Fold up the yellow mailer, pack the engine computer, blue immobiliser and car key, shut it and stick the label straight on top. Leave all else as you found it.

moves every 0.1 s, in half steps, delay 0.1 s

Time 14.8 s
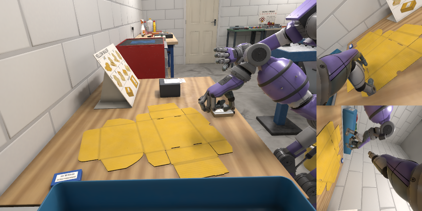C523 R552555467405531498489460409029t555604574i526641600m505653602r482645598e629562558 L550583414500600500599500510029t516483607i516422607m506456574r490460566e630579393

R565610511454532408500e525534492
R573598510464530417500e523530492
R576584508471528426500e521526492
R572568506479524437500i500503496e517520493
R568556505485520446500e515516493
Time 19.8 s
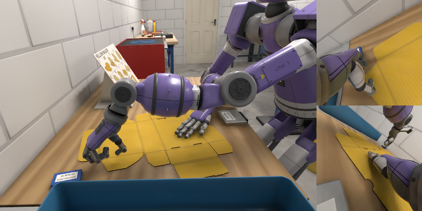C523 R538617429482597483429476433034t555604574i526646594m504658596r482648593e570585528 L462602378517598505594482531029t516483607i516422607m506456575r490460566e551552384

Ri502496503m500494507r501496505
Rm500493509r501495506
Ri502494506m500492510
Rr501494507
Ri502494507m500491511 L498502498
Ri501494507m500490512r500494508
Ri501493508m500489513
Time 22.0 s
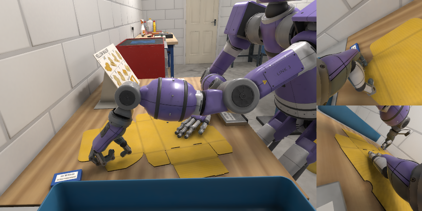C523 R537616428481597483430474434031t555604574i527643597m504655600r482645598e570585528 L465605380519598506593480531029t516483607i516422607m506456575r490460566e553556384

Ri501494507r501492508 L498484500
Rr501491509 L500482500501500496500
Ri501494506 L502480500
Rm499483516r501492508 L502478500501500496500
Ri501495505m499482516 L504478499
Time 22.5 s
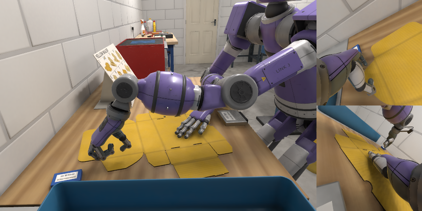C523 R537616428481597482430474434030t555604574i527643598m504654601r482644598e570585528 L466600380522597507592477530029t516483607i516422607m506456575r490460566e552554384

L504476501501500496500
L506478501
L506476501501500496500
L510478500
L511476502
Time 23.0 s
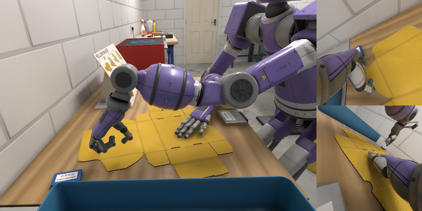C523 R537616428481597482430474434030t555604574i527643597m504654601r482644598e570585528 L467593381525596508592473530029t516483607i516422607m506456575r490460566e551552383

Rm500481517 L513476504
L515476504
Ri501495505 L517476503
Rr501493508 L506488501
L485506494500500502500
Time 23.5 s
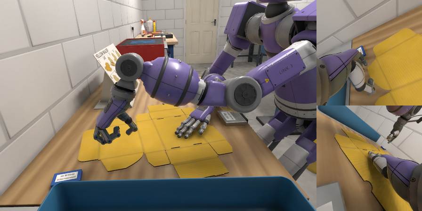C523 R537616428481597482430474434030t555604574i527643597m504654601r482644598e570585528 L472586382525596508592473530029t516483607i516422607m506456575r490460566e553554381

Rr501493507 L470522491499502504500
Rr501494507 L468532491499500506500
Ri501496504m499480517 L470538493499500506500
Rr501494506 L474544492497500505500
L479544493497500505500
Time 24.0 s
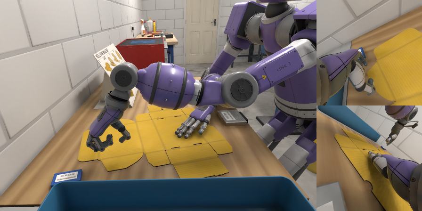C523 R537616428481597482430474434030t555604574i527643597m505654601r483644599e570585528 L465593380522597507593477530029t516483607i516422607m506456575r490460566e551552383

Rm499480518 L485548496499500504500
L489546498499500504500
Rr500495505 L496544499499500504500
Rr500495504 L498532500
Ri500497504r500495504 L500518498
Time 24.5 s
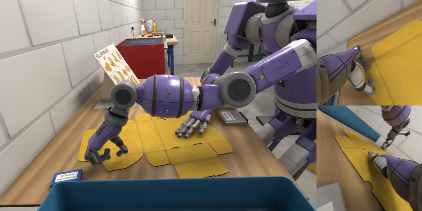C523 R537616428480596483430474434030t555604574i527643598m505654602r483644599e570585528 L463604379519598506593481530029t516483607i516422607m506456575r490460566e551552385

Rr500495504
Rr500495503
Ri500497503r500496502
Ri501498502r501497501 L498502500
Rr501495503 L498504500
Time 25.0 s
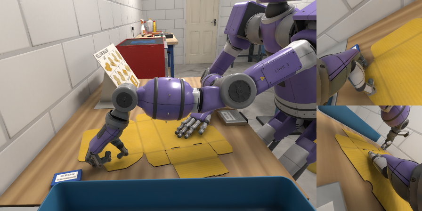C523 R537616428481597482430474434030t555604574i526643597m504654601r482644597e570585528 L463605379518598506593481530029t516483607i516422607m506456575r490460566e551553385

Ri501497504r501497502 L496504499
Rm500478519r501496503 L496504499
Ri501496504r500497503 L498504498
Ri501493507r500497504 L498506498
Ri501494505m500477519
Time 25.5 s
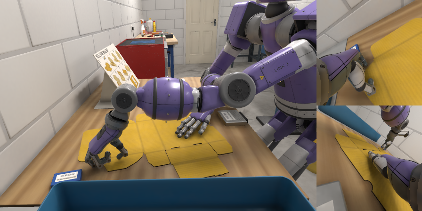C523 R537616428481597482430474434031t555604574i527644597m504655600r482644596e570585528 L462606379518598506593481530029t516483607i516422607m506456575r490460566e551553385

Ri501496503m500477520r501497505
Rr501496505
Ri501496505m500477520r501495506
Ri501496504m500476520r500495505
Ri500496505
L498504500
Ri500496505m500476520r500496505
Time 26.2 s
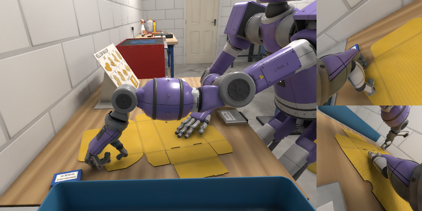C523 R537616428481597482430474434030t555604574i527643597m504654601r483644598e570585528 L462606379518598506593481530029t516483607i516422607m506456575r490460566e551553386

Ri500497504 L498504500
L500506500
Rm500475521r500497504 Li500500501
R498502500500500500500i501497503 L498502498
Ri501498502r500497504
R500506500r499500500 L500502500
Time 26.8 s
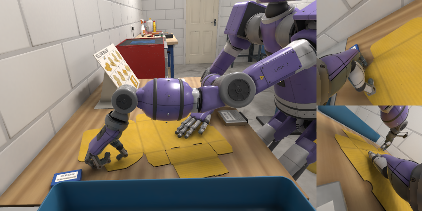C523 R537615428478596481431471434028t555604574i527642599m504650605r483643600e571586529 L462606379518598506593481530029t516483607i516423607m506456575r490460566e551553386

Ri499502498m500484512r500503497
Ri499502498m500485511r500503496
Rm501486510
Ri500501499m501487510
R503518504507500491500
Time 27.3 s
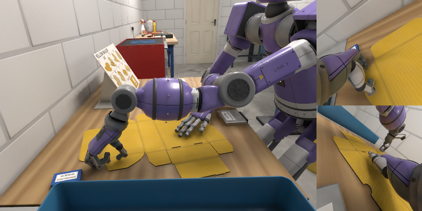C523 R537614428478595480431470434026t555604574i527643598m504647609r482644598e571586528 L462606379518598506593481530029t516483607i516423607m506456575r490460566e551553386

R505522505506500489500m501490509 L500502498
R505526505508500487500m501487511 L498502498
R505530505508500487500m501487511 L497500496
R505532505510500486500m501486512 L495500497i499499501
R505534505512500484500m501486512 L495500497
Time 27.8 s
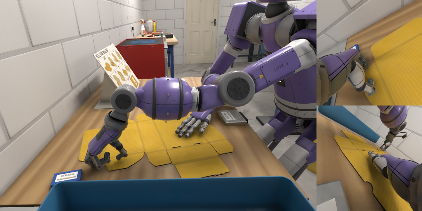C523 R538616428480596480430472434030t555604574i527644597m504653603r482645597e572586529 L462606379518598506593481530029t516483607i516423608m506456575r490460566e550552386

R505532505i500501499 L496500499i500499500
Ri500500499m502483516
Rm502483517 Li500500499
R501526504i500498502
Ri500498502m503482518r500497504
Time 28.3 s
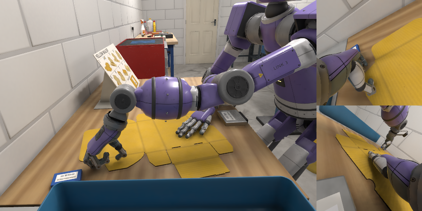C523 R538617428481596480430472434033t555604574i527646594m503656598r482648594e573586529 L461606378518598506593481530029t516483607i516422607m506456575r490460566e550551386

Ri500497503r500496505 L502504502
Rm503481518r501496506 L509506503
Ri501498501m503480519r501495506 L513506504
Ri500497502r501494506 L513502504
Ri500498501m503480519 L511502506
Ri500498501m503479519r500495506 L511502506
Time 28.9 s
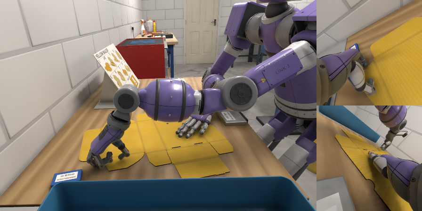C523 R538617428481596479430472435032t555604574i527645596m504655599r483646596e573586530 L464606379518598506593481530029t516483607i516422607m506456575r490460566e553556385

Ri500499499m503479520r500495506 L509500505
Ri500499499m503478520 L504498501501500496500i500502500
Ri500501497r500494506 L502494500i500505500
Ri500501497 L500488500501500496500i501506500
Ri500502495r500494507 L500486500501500496500i501507499
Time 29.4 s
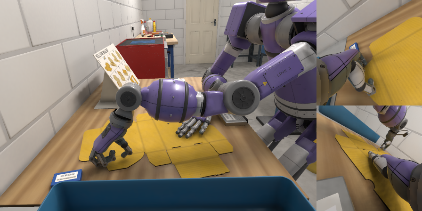C523 R538617428480596479430471435031t555604574i527644596m504655600r483646596e573586530 L466606380519598506593480530031t516483607i515418608m506456575r490460566e554558384

Ri500502495m502477520 L502484500501500496500
Ri500503493r499494507 L504482501501500496500i501508498
L504480501501500496500i501509498
Ri500500499m502476521 L506480501503500495500
Ri500498503 L507480503503500495500i501510497
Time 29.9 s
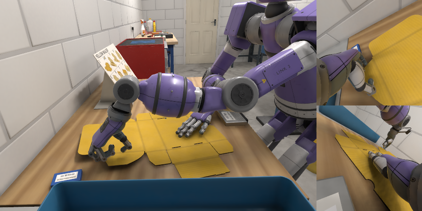C523 R538617428480596479430471434032t555604574i527647591m504655600r483646597e573586530 L466600380522597507592477531031t516483607i515419608m506456575r490460566e552555384

Ri500498504 L509480503501500494500i502511497
Ri500497504m503475521 L511478504501500494500i502512497
Ri500498503r499494506 L513480506i502512497
L515482506503502495500i502513497
Rm502474521r499494506 L517482507
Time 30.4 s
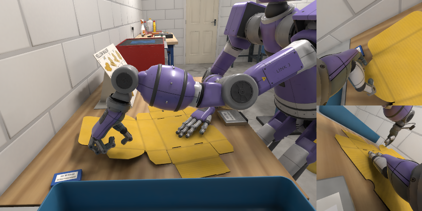C523 R538617428480596479430471434031t555604574i527644595m504654601r483645597e573586530 L467593380524597508592475531031t516483607i515419608m506456575r490460566e552553383

Ri499499502r499494506 L519480507i502514497
Rr499494506 L524482508i502514497
Ri500499501 L526484510i502515497
Ri500500499 L511498506
Ri500500499 L490518502500502500500
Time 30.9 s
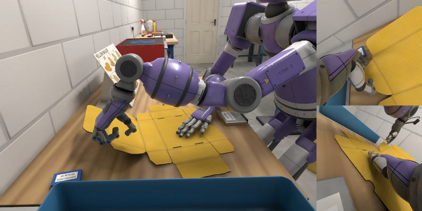C523 R538616428479595479431470434030t555604574i527644597m504653602r483644598e573586530 L471586381524597508592474531029t516483607i516422607m506456575r490460566e553555381

Ri500500501 L475532498498502502500
Ri500500501 L473540498499502504500i501506499
L473544498499500504500i500504500
R503532506513502482500 L475548498499500504500i500502501
L479548497499502504500i500500501
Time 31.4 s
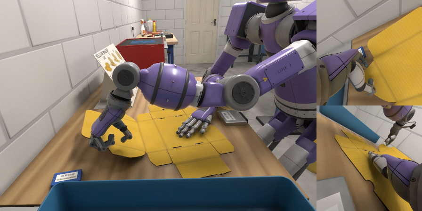C523 R538616428479596479431470434030t555604574i527643597m504653602r482644598e573586530 L466593380522597507592477531026t516483607i517430606m506456575r490460566e552553383

Ri500500499r499495505 L485548496499502504500i499496501
R501532506i500497503 L491546497499500504500i499493501
Ri500500498m502476520 L496544499i499494501
Ri500501497 L498530498
Ri500501497r499495505 L498516498500500502500i500498500
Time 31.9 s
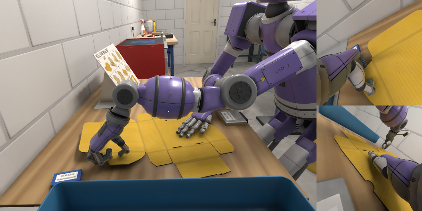C523 R538616428480595478430470435029t555604574i527642598m505653602r483644598e573586530 L464605379519598506593480531028t516483607i516425608m506456575r490460566e552554385

Ri500501497
Ri500501497
Ri500501496
Ri500501495r498495506
Ri500501497
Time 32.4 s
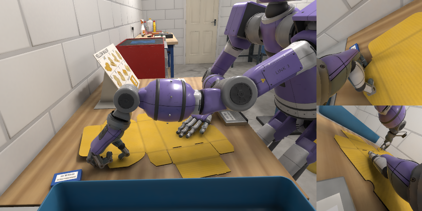C523 R538616428480596478430471435030t555604574i527644596m505653602r483644598e573586530 L463606379518598506593481531029t516483607i516423608m506456575r490460566e552555385

Ri500500501r498495506
Ri500501501
Ri500498503r498496505 Lt501500500
Ri500499502r498495506
Rm501475521r498493507
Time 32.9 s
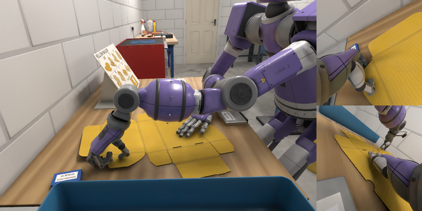C523 R538616428480596479430471435031t555604574i527645595m505654601r483645597e573586530 L463606379518598506593481531029t516483607i516423608m506456575r490460566e552555385

Rr498495505 L496504499
Rr498492508
Rr498495505 L500502500
Ri500500499r498496504 L511502502t500501500
L521504505
